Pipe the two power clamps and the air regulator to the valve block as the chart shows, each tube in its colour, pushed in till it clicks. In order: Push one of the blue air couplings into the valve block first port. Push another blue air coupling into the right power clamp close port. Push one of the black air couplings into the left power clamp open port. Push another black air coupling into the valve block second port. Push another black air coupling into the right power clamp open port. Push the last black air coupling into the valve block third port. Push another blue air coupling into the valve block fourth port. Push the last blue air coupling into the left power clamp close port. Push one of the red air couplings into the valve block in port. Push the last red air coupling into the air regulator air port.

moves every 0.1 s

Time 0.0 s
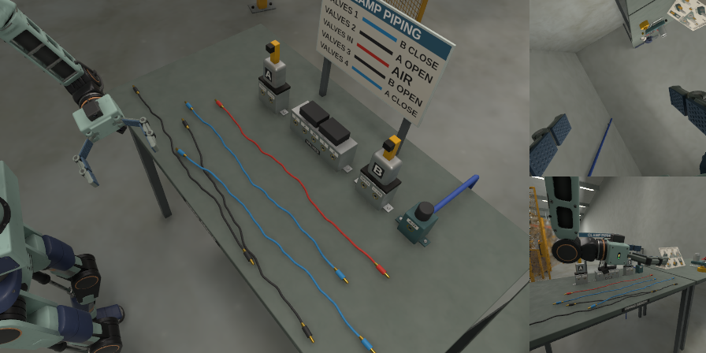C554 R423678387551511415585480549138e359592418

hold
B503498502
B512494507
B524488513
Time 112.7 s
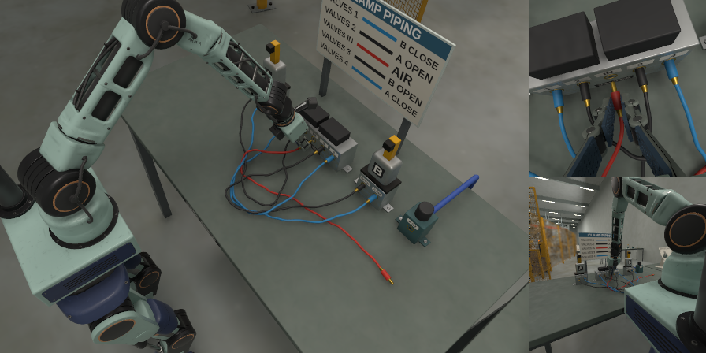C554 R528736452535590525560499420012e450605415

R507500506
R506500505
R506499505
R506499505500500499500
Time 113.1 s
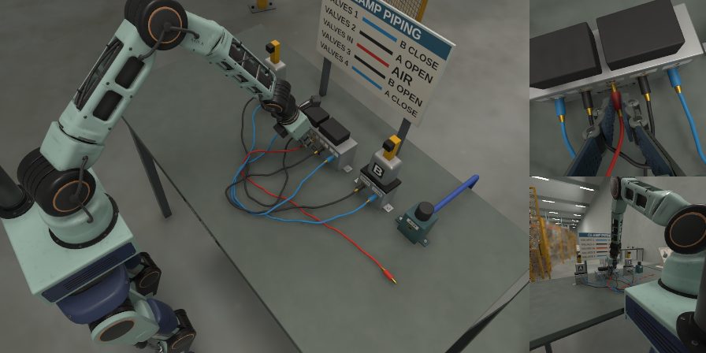C554 R530736454535590525559500420012e450607417

R505499504
R504499503
R504499503501500499500
hold
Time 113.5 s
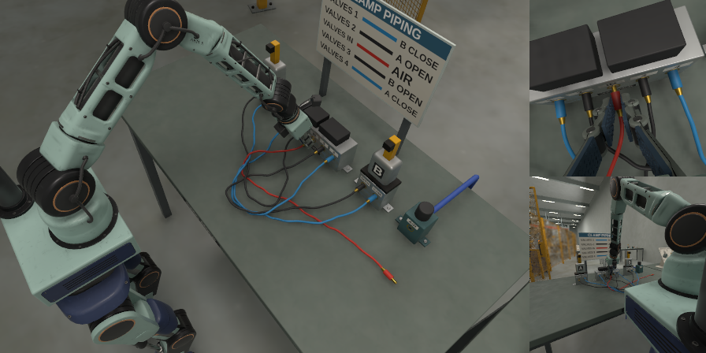C554 R531736455535590525559500419012e450608418

hold
R503499502
R505499503
R507498505501500498500
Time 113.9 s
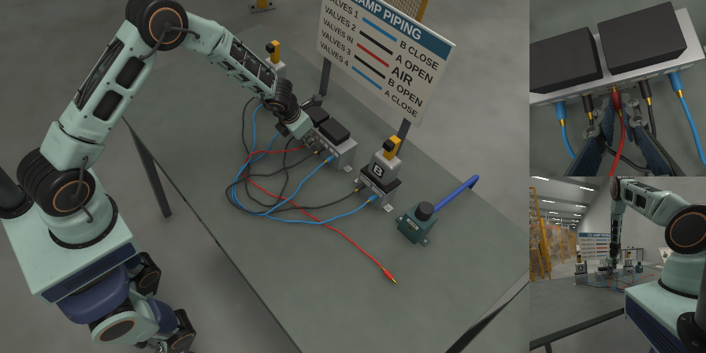C554 R532736455535590526559500420012e450608418

R510498507502500497500
R513497509502500497500
R515497511502500496500
R514498510
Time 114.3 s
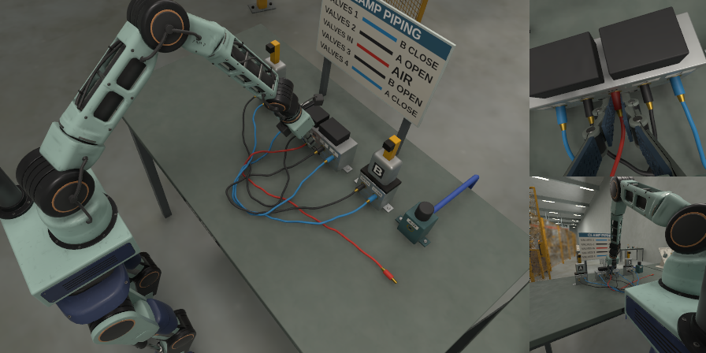C554 R533736456536590526559500420012e451609418

R512497509502500497500
R509498507501500498500
R504499503500500499500
R502500501500500500500e497500504
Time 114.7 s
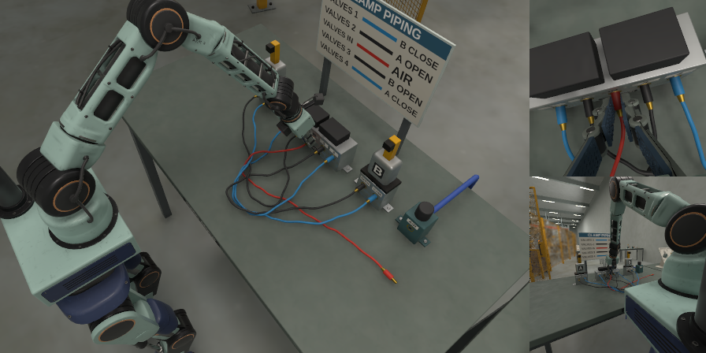C554 R533736456535590526560500420012e450609419

R500500499500500500500e497501504
R499501499e498500502
Re499500501
hold
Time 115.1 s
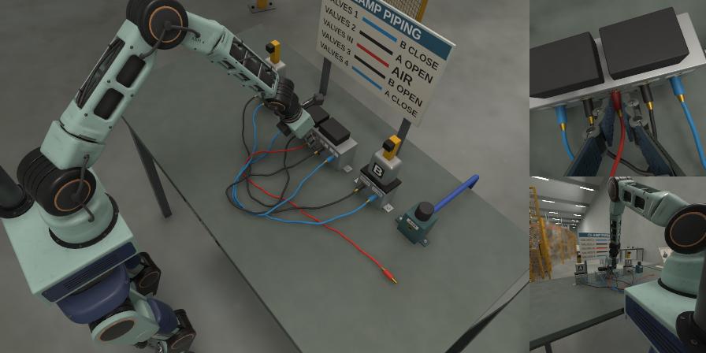C554 R533736456535590526560500420012e450609420

R499500499499500501500
hold
hold
R499501499500500500517
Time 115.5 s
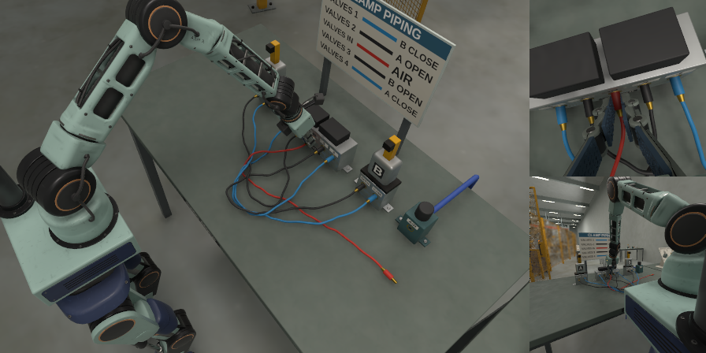C554 R533736456535590525559500420012e449610420

hold
hold
hold
R500499500
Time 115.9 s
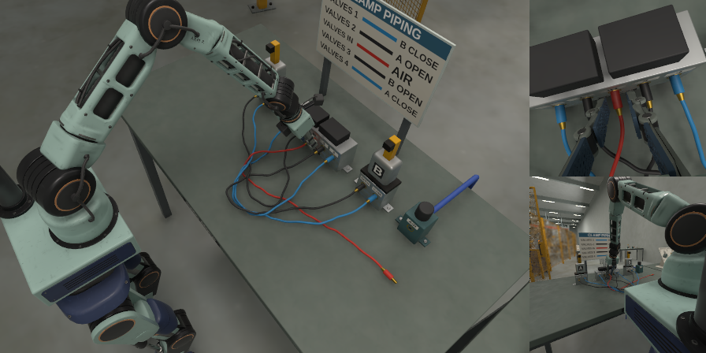C554 R532736456535590525559500420029e449610420

R496488496
R491474491
R492466482500504500500
R496468473500508501500
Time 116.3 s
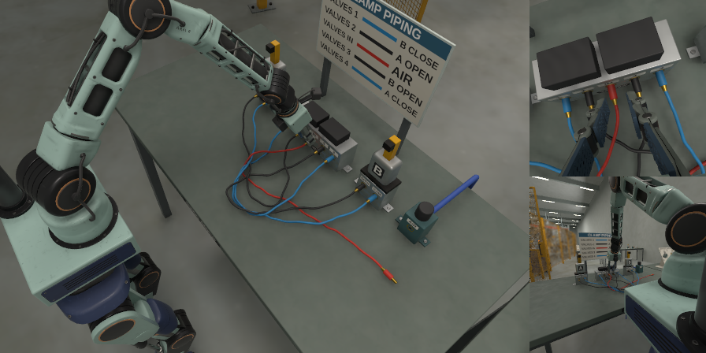C554 R530725450536590524556500417029e444602417

R505479466500513501500
R513491464500517501500
R517499465499518500500
R519502465499517500500
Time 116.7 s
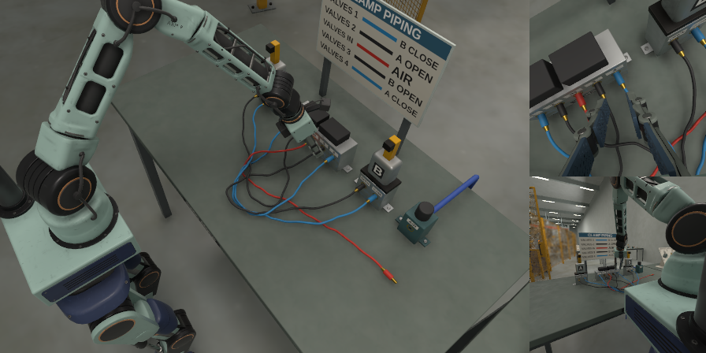C554 R535721435540590515535500406029e441599417

R519503464500518500500
R520504463500518500500
R519503464499518500500
R518503464499518500500
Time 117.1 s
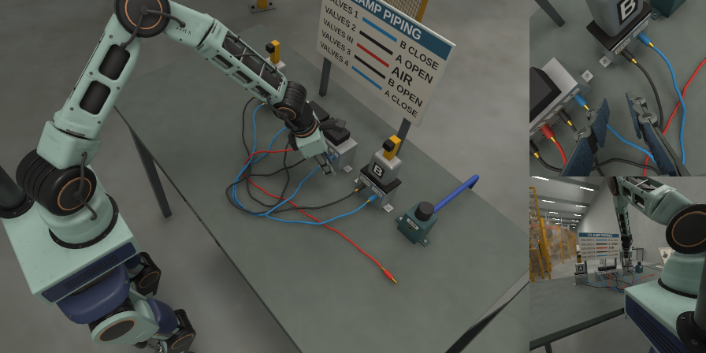C554 R543722419542591503508500400029e444604419

R518503465500518500500
R519503464500518499500e509520512
R520503464499518499500e510523512
R518503465499518500500e513523508
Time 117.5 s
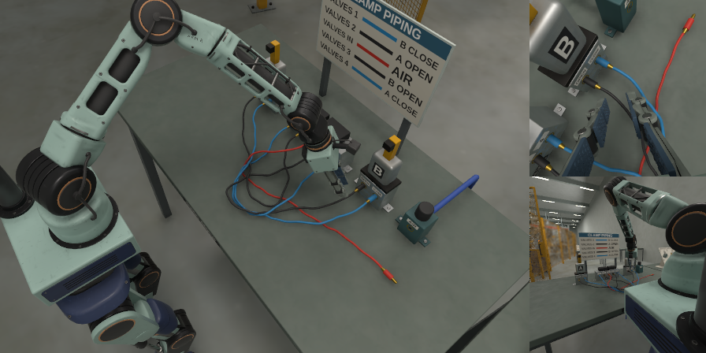C554 R551723403542590492481500402029e448612423

R519503464500518500500e515523505
R519503464500518499500
R518503464499518499500
R518502465499518500500
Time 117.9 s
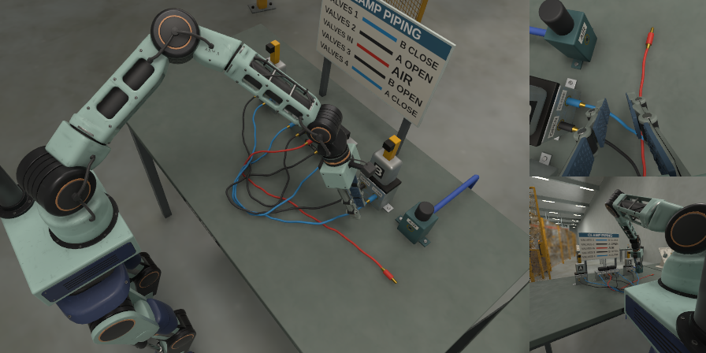C554 R559724387538590480455499411029e456622425

R519502465500518500500
R518503465500517499500
R518506465499517499500
R518509467500517499500
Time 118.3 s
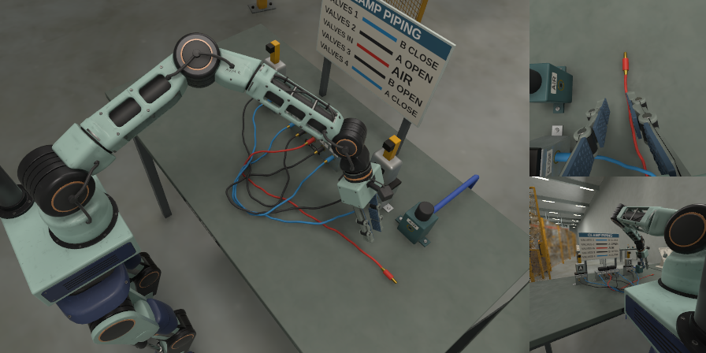C554 R567726372532590470433499426029e465634421

R518517469500517500500
R518524470500516500500
R515527477500510499500e519532482
R511526484e512526488
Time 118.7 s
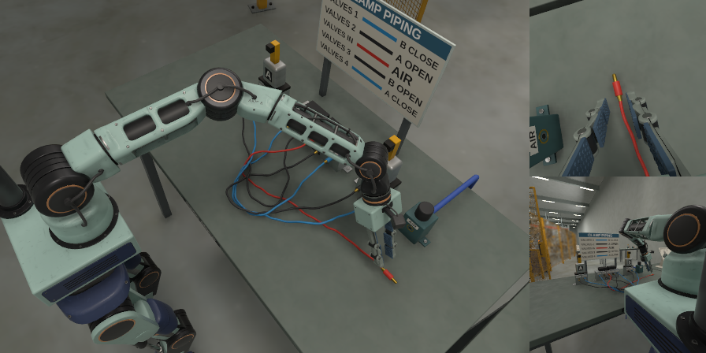C554 R574737360525590465419499441029e476648411

R506517492e506515494
R503507497e502503497
hold
hold
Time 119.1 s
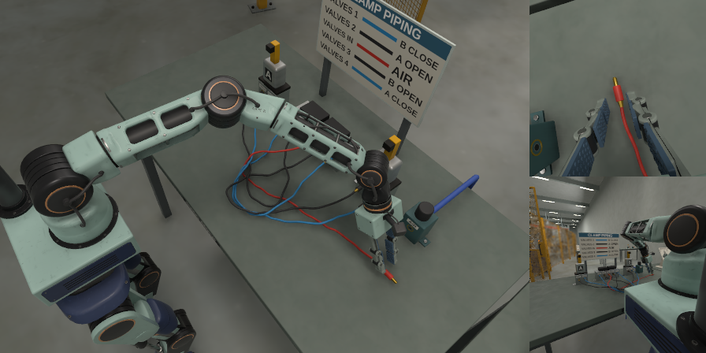C554 R575740359526590465420500440029e477652409

R501507496
R503514493
R504515492
R503511495
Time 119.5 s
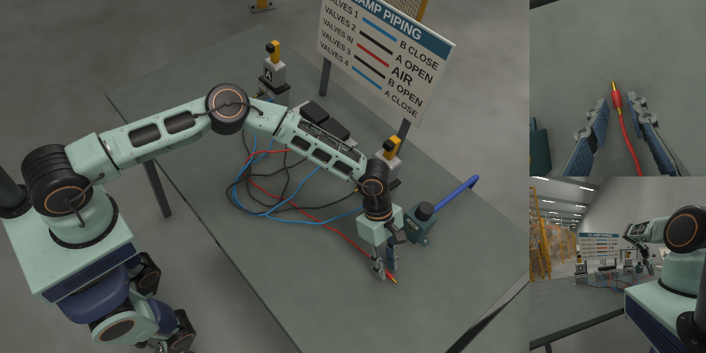C554 R577745356526590465420500440029e479655407

R501506499
R500505500
hold
hold
R500503500500500500490
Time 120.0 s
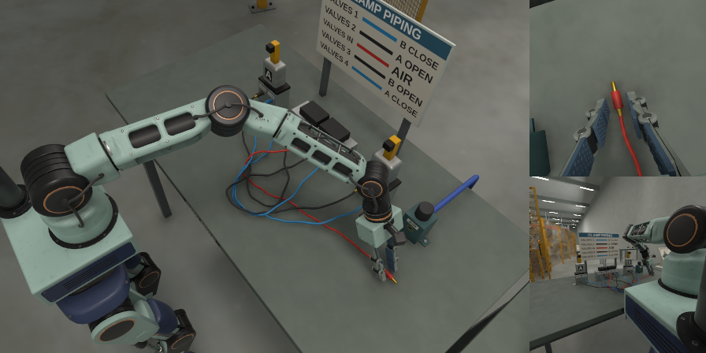C554 R577746356526590465420500440029e479656407

R500503500500500500490
R500503500500500500490
R501503500500500500490
R500503500501500500490
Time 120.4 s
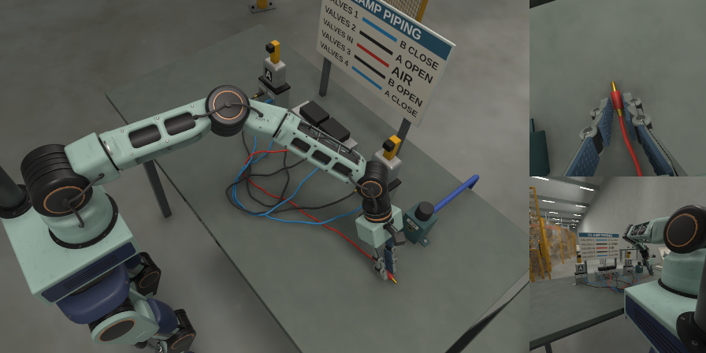C554 R577746356526590465420500440014e479656407

R500502500501500500493
R500502500500500501493
R500502500500500501493
R500502500500500500500
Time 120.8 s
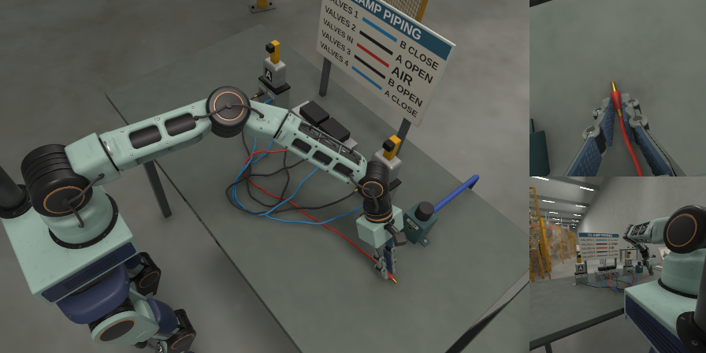C554 R577746356526590465420500440012e479656406

hold
hold
R500488500500497500500
R500474500500494500500
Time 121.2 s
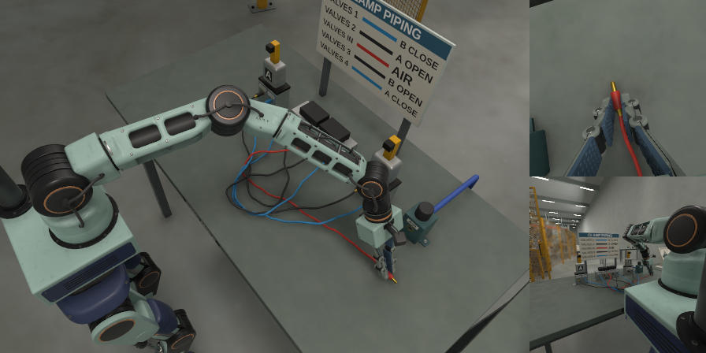C554 R577745356527590465421500439012e479654407

R500472500500489500500
R500480500500484501500
R500485501500482501500e496474497
R500486501500482500500e496476496
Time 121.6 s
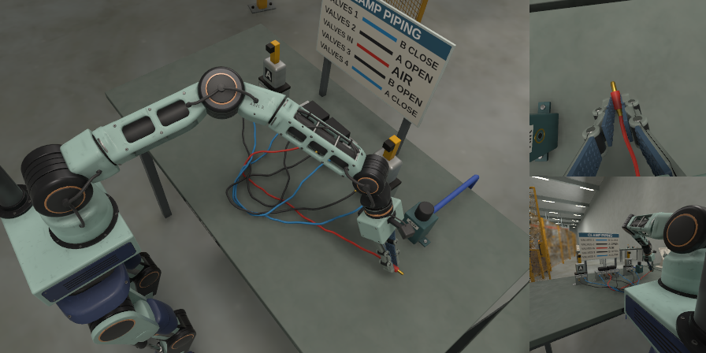C554 R577735356533590472436500423012e477642407

R500487502500482500500
R500488502500482500500
R500488501500482500500
R500488502501482500500
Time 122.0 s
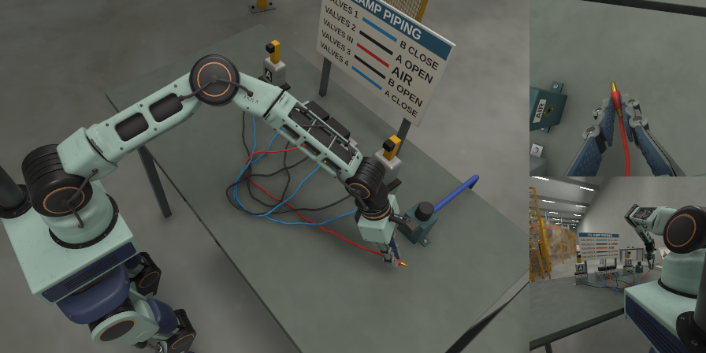C554 R577729357540590482460499409012e475630402

R500488503501482500500
R499488504500482501500
R499489505500482501500
R499490506500482500500
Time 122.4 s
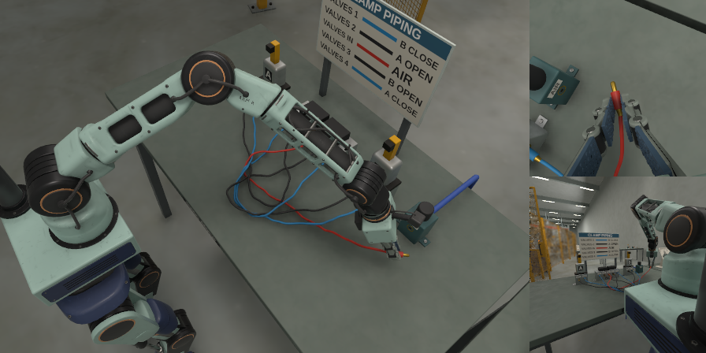C554 R576724359543590494486500401012e474621394

R498492508500482500500
R498493510500481500500
R498496512500481500500e500493486
R498499512501482500500e501496487
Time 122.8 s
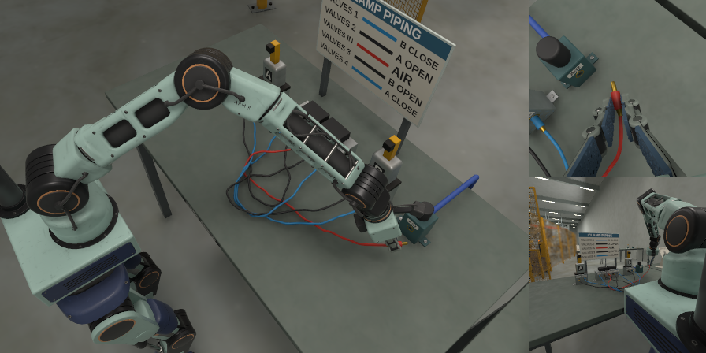C554 R575722363543590505514499401012e474616387

R499502512501482500500
R500505511500482500500
R501508510500482500500
R502511510500482501500
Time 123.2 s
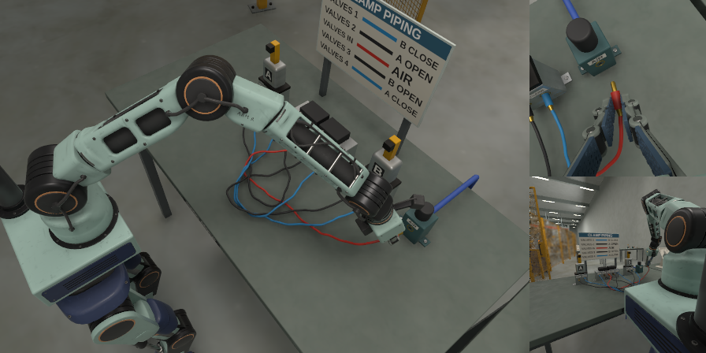C554 R575724368539590517540500408012e475617381

R505517509500482500500
R507523508501484500500
R512524509501491500500
R514521511
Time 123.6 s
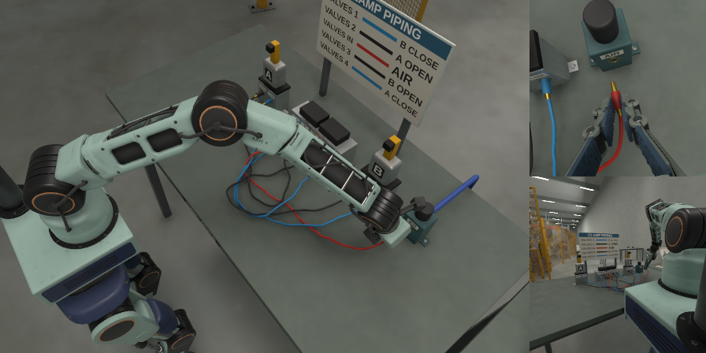C554 R579733372534591526559501419012e481627375

R509513509
hold
R501499500500500499500
hold
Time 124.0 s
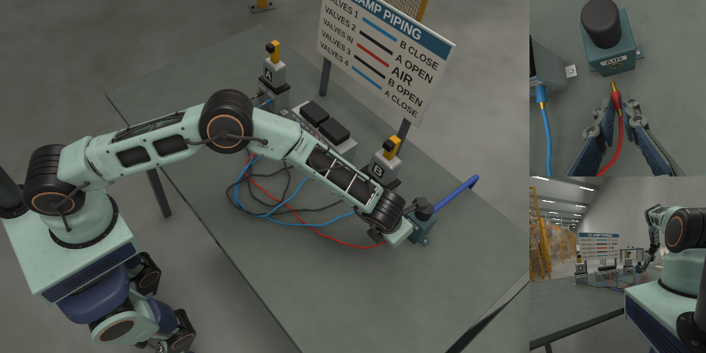C554 R581736374534590526559500419012e483630376

R501500500
R507499499
R513498498
R513499501
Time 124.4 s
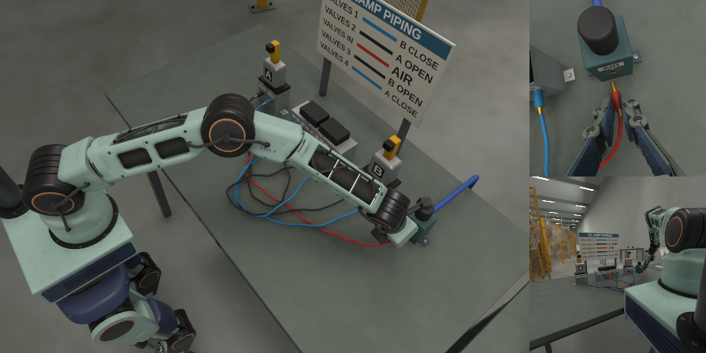C554 R584736374534590526559500420012e484633375

R510500504
R507500504
R506500504500500499500
R507499504
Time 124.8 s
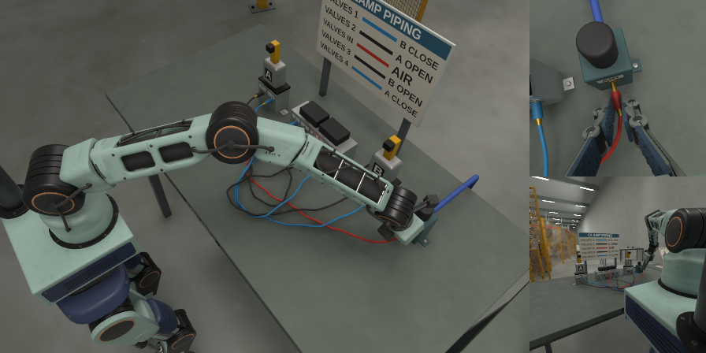C554 R588736376535590526559500420012e485637375

R506499505500500499500
R506499504
hold
hold
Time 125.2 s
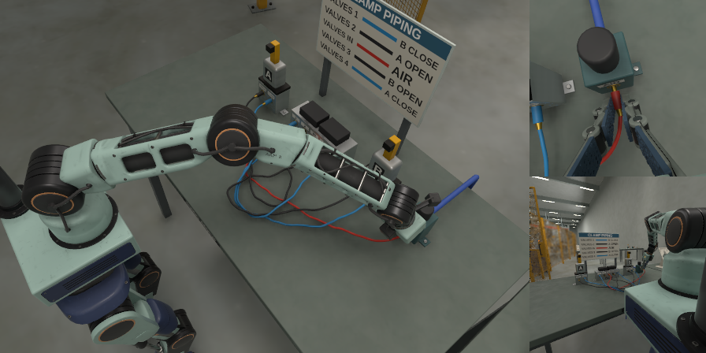C554 R589736377535590525559500420012e485639375

R502499501501500499500
hold
R502498501
R503498502
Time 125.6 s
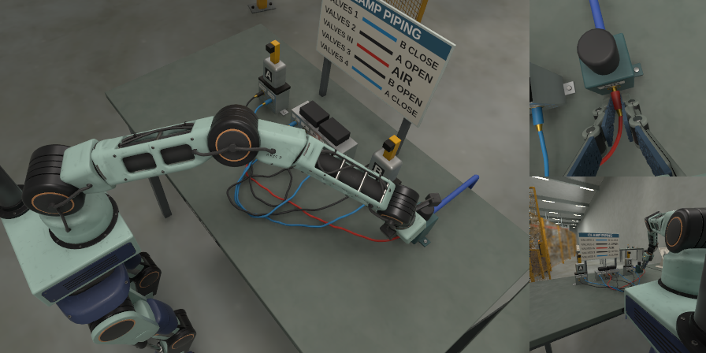C554 R589736377535590526559500419012e485639375

R505498504
R508498506501500498500
R511498508502500497500
R514497510502500496500
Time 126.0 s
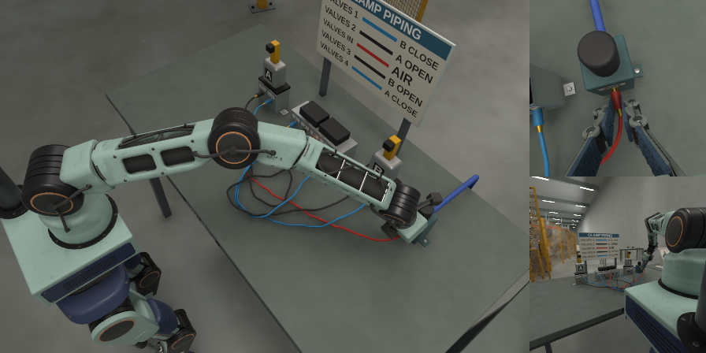C554 R590736377534590526560501420012e486641375

R515496511502500495500
R513497509
R512497509
R508498506501500498500
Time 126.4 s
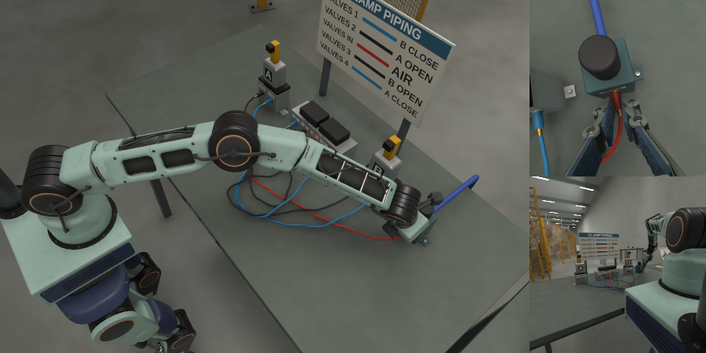C554 R591736378535590527560500420012e486642374

R504498503500500499500
R501499501499500500500
R499500499
hold
